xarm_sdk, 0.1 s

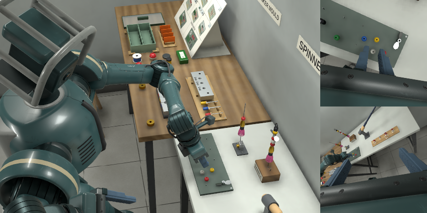R 276 -362 383, 68 35 -65, 9 -91 -40, 110. L 449 113 68, 35 13 -93, 36 -93 1, 22. Base. Camera 366 -790 1044, -4 77 -64, 100 3 -3
right.set_servo_cartesian([276.4, -361.5, 383.4, -148.2, -40.6, -16.4])
right.set_gripper_position(850)
left.set_servo_cartesian([449.1, 112.7, 68.4, 179.7, -22.2, 21.2])
left.set_gripper_position(174)
base.move(0.0, 0.0, 0.0)

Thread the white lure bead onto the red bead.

right.set_servo_cartesian([276.4, -361.4, 383.5, -148.2, -40.6, -16.4])
left.set_servo_cartesian([449.3, 112.2, 67.8, 179.8, -22.4, 21.3])
base.move(-0.2, -0.1, 0.0)
